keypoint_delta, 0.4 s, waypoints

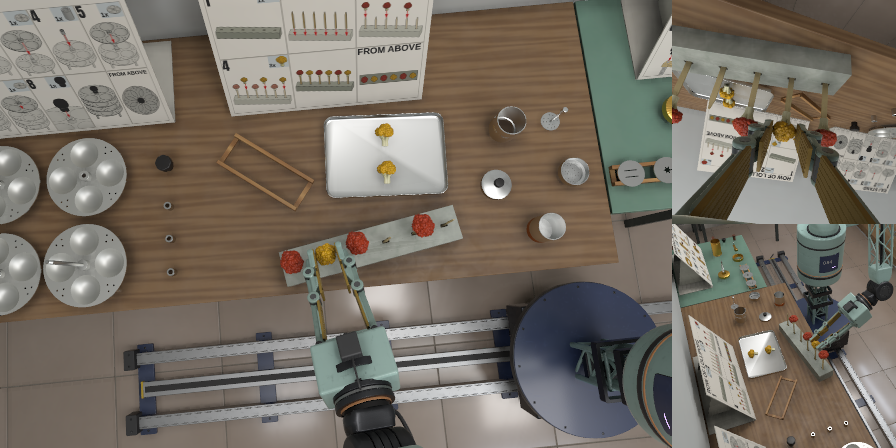R -16 837 45, -23 49 84, -96 2 -27, 38. Base. Camera 1807, 0 99 13, 100 0 0

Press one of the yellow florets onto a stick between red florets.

R499494500496501499505500501 B500500500
